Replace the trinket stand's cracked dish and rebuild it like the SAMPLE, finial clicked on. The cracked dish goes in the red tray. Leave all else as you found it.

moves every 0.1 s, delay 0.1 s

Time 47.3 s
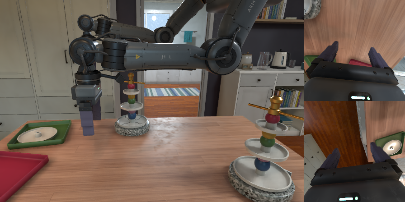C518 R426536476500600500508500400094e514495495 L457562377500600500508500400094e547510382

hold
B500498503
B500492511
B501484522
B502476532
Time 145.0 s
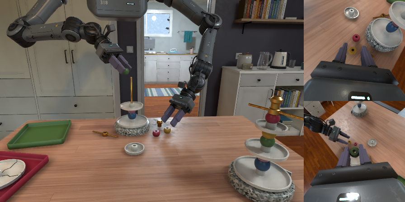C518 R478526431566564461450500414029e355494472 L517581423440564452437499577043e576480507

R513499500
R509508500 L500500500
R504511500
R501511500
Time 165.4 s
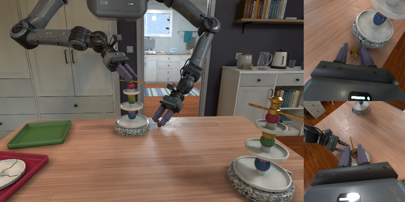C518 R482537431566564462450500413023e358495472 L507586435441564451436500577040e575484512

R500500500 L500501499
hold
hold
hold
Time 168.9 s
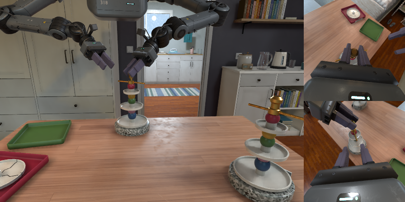C518 R455526447566564462450500414038e331478483 L477531429441564451436500577024e581467502

hold
L500503500
L500505500500500500510
hold
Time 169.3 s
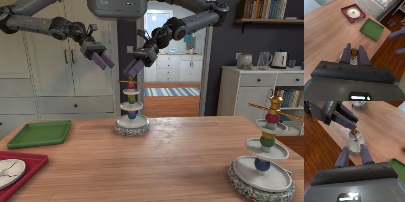C518 R455526447566564462450500414038e331478483 L477533430441564451436500577024e581468502

L500501500
hold
hold
hold
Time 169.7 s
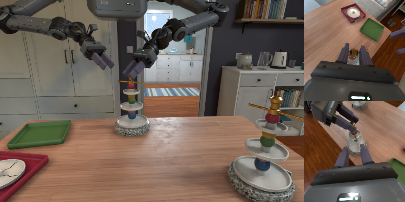C518 R455526447566564462450500414038e331478483 L477533430441564451436500577034e581468502

L500499500
L501494500
L501489501500500500493
L502484502
L504483503
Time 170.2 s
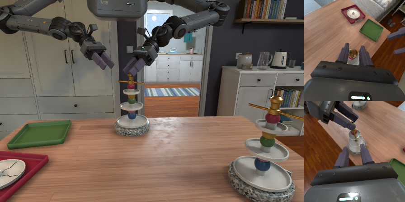C518 R455526447566564462450500413038e331478483 L477528430441564451436500577034e582466502

L503488501
hold
hold
L500500501500500500473
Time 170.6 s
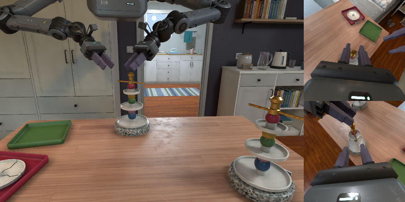C518 R455526447566564462450500414038e331478483 L478525430441564451436500577027e583464503

hold
hold
hold
L500501500
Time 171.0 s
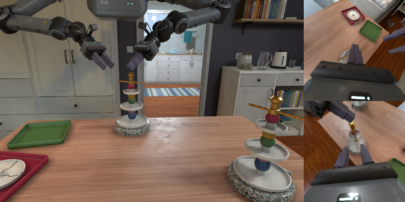C518 R455526447566564462450500414038e331478483 L478525431441564451436500577000e583464503

L500503500
L500506500
L500507500
L501507501501500499500
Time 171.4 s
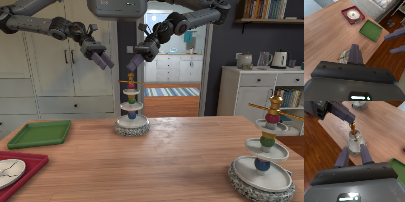C518 R455526447566564462450500414038e331478483 L478527430441564451436500577000e583465503

L502509502502500498500
L503512503
L503514504502500498500
L503516505
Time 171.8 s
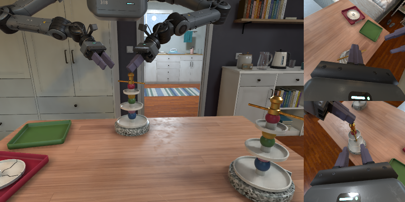C518 R455526447566564462450500413038e331478483 L478527430441564451436500577000e583465503

L502516504
L502516504503500497500
hold
hold
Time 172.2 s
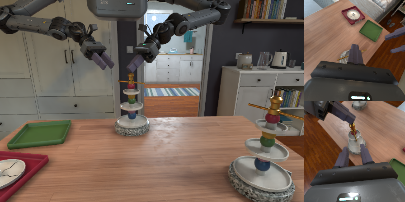C518 R455526447566564461450500414038e331478483 L478527430441564451436500577000e583465503

L502513505
L501510504502500498500
L500505502501500499500
L500501502501500500500
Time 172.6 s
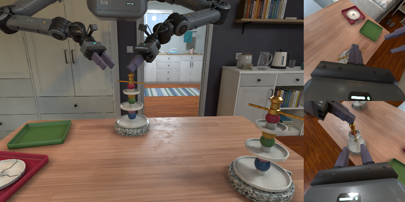C518 R455527447566564462450500414038e331478483 L478527431441564451436500577000e583465503

L502493503
L506486504500499499540
L511489508500500499540
L517497515500500500540
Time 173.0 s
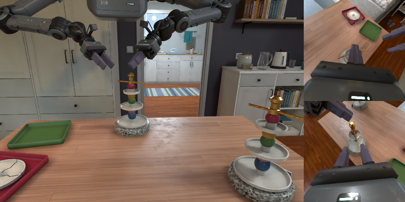C518 R455526447566564462450500413038e331478483 L481523433441565451436500577000e586462506

L526502522500500500540
L533506527500500500540
L536506529500500500531
L534506528
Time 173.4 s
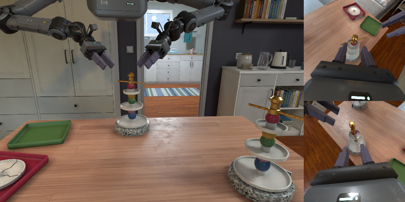C518 R455526447566564462450500413038e331478483 L495525444441565451436500577058e593457522

L525505521
L515503513
L507502505
hold
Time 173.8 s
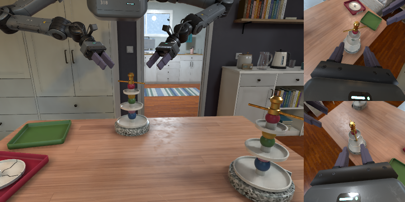C518 R455526447566564462450500413038e331478483 L502526451441565451436500577060e596452531

hold
hold
hold
hold
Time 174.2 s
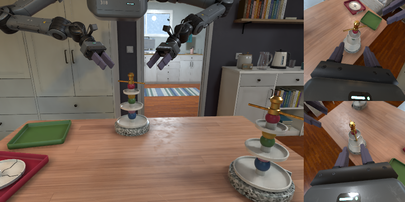C518 R455526447566564462450500413038e331478483 L502526451441565451436500577060e596452531

hold
hold
hold
hold
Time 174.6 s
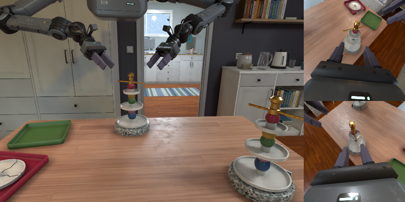C518 R455526447566564462450500414038e331478483 L502526451441565451436500577060e596452531

done
